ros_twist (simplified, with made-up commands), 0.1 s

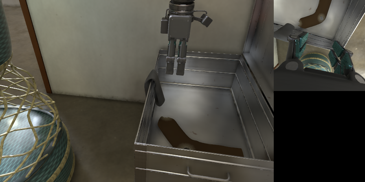R 682 111 572, 0 0 -100, 0 -100 0, 71. Camera 677 -470 858, -16 81 -56, 98 19 -1

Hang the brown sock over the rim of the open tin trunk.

twist: {linear: {x: 0.210, y: 0.013, z: -0.101}, angular: {x: 0.00, y: 0.00, z: 0.00}}
gripper: {position: 0.064}
